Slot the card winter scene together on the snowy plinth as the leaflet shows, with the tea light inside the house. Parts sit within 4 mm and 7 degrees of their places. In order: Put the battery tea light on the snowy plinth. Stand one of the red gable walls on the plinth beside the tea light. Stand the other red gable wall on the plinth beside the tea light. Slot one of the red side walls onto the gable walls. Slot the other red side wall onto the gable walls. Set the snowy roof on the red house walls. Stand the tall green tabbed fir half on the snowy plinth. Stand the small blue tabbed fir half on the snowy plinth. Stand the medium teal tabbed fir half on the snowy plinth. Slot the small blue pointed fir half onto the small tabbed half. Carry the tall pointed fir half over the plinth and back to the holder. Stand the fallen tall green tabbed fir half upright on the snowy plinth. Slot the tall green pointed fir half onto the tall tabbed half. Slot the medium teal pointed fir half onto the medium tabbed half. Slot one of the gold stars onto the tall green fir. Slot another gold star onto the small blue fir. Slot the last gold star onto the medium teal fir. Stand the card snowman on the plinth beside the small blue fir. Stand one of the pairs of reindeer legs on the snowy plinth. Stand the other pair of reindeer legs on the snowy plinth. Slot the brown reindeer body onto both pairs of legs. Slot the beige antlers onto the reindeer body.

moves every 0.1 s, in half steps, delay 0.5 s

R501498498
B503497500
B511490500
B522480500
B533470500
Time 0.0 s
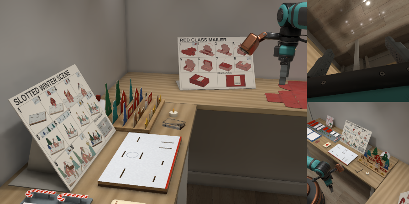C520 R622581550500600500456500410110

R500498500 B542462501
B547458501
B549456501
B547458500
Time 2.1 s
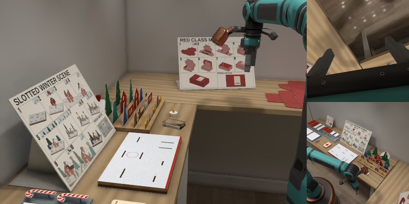C520 R603581596500600500456500410110

R386550498502550501500
R386550498500550500500
R385550499501550503500
R385550499501550503500
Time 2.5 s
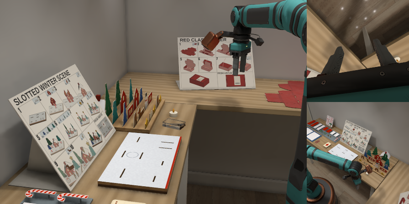C520 R592587596500600500441500419064

R386552500501550503500
R387552499500550500500
R387554499500550500500
R387556499500550500500
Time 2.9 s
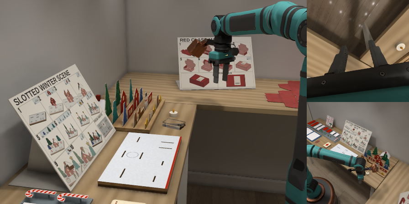C520 R571596595501600500418501442045

R394552498502546501500
R408548498502540501500
R438530496502526501500
hold
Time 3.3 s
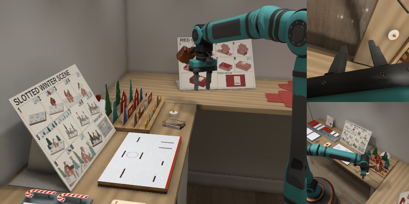C520 R554604595500600500406500465045

hold
hold
R501498498
hold
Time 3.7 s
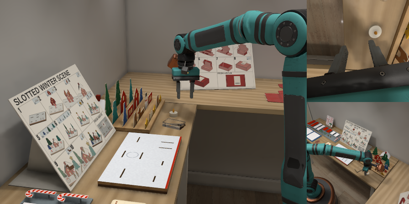C520 R534615595501600500400501494045

hold
hold
R502494496
hold
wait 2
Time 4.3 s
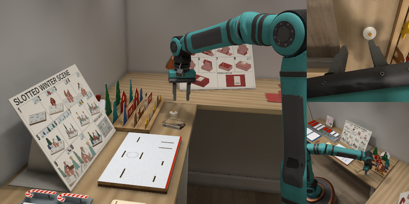C520 R532616595500600500400500497045

hold
R480500494500508500500
R463504494500516500500
R452516492500518500500
R457526495500516500500
R473524495
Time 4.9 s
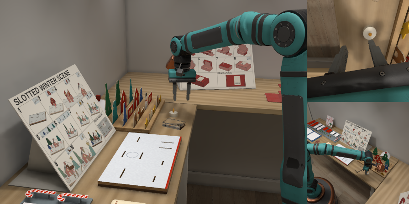C520 R532616595500600500400500497045

hold
R499502497
hold
hold
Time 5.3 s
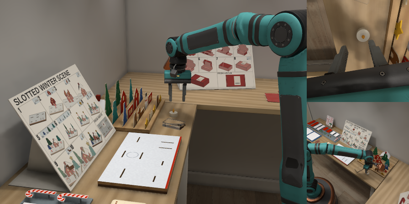C520 R528617594500600500400500504045

hold
R499522497
R499548497
R497570496
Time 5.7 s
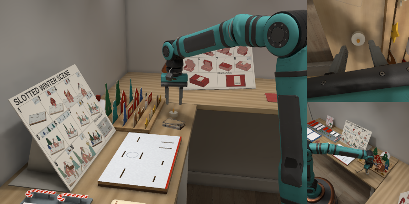C520 R524620594500600500400500507045

R499568497
R499546497
R501522498
hold
R502498496500500500487
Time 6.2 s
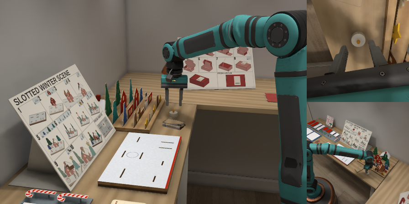C520 R524623594500600500400500507045

hold
hold
hold
R501496498500500500497
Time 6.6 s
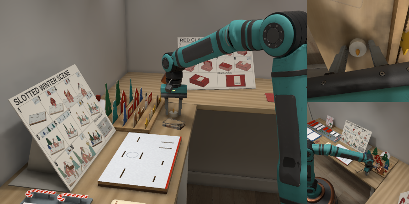C520 R524632594500600500400500507045

R501496498500500500497
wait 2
R500472496
R497444489
R486416467
R476410439
R461424408
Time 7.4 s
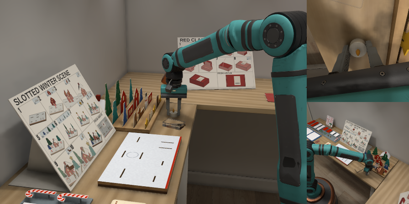C520 R524633594500600500400500507035

R453446389
R448472377
R446488373
R446496371
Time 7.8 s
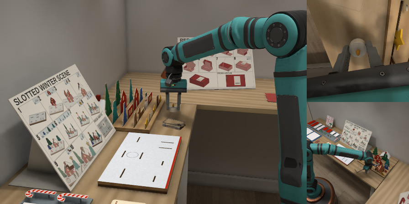C520 R523626593500600500400500507035

R446500369
R446502369
R446502369
R445502370499500502500
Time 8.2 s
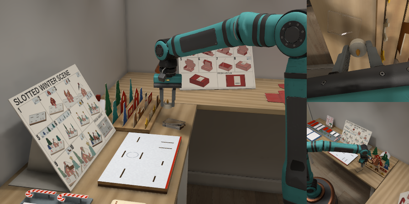C520 R515616574501600500400501507035

R446502371
R446504371
R447504370
R445504370
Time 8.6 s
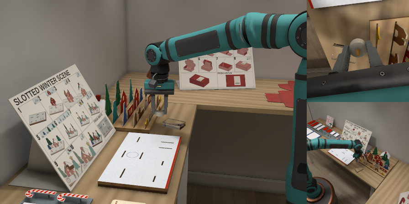C520 R507616552501600500400501507035

R445506370
R445512370
R447518374
R455530394
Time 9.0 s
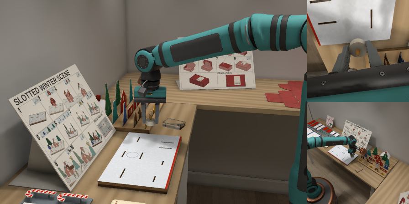C520 R498617531500600500400500507035

R467538418
R480532453
R492518477
hold
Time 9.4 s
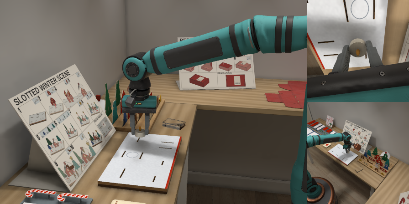C520 R489618509500600501400500507035

hold
hold
hold
hold
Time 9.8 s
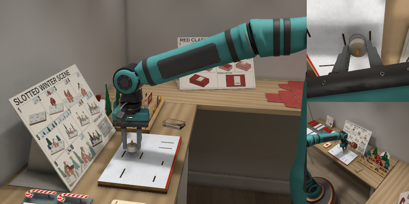C520 R484623497501600500400501507035

R502498501
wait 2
R504506502
R505514503
R507520504
R506520501
R504514500
hold
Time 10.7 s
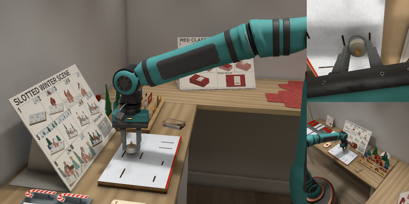C520 R484624496500600500400500507035

hold
R500500500500500500512
hold
hold
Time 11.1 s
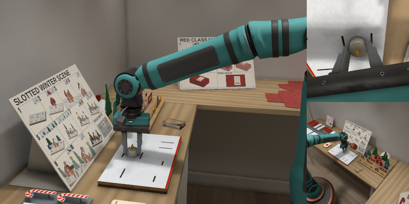C520 R484627497500600500400500507035

hold
R503496499
hold
hold
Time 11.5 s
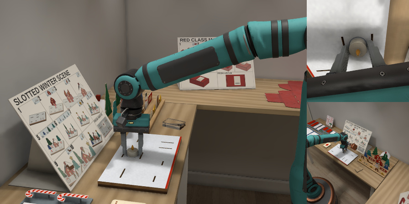C520 R484628497500600500400500507047

hold
R500474509
R498450521
R494428549500502500500
R493422576500504500500
R488428603
R487438618500504500500
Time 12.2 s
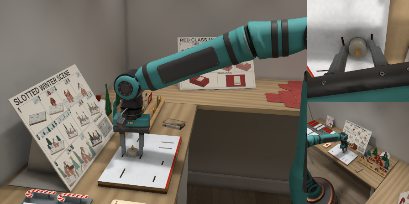C520 R484628497500600500400500507047

R486450624500504500500
R486456627502506501500
R486462628
R485466630502504501476
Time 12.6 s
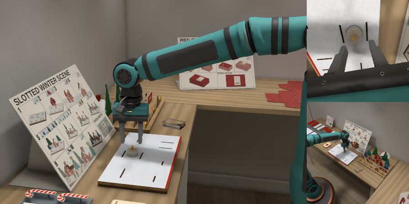C520 R484620501500600500400500508047

R485470630501504498500
R485472630500506500500
R486474631
R486476631502506501500
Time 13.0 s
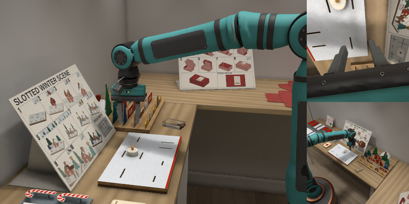C520 R480610523500600499401500511047

R486478631
R485478630503506499500
R484478632
R484482632500506500500
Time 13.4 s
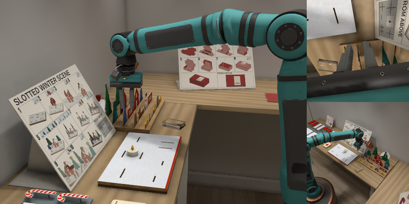C520 R477605545500600499401500513023

R484486632
R484492627502506501500
R486504611
R491514588
